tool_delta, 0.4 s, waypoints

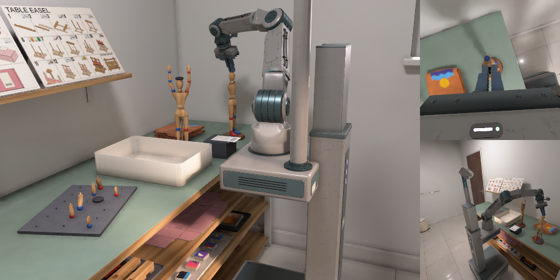R 101 216 2016, 28 90 34, 77 0 -64, 5. Base. Camera 564, -1 27 96, 100 3 0

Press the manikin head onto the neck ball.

R500500500500500500515 B500500500
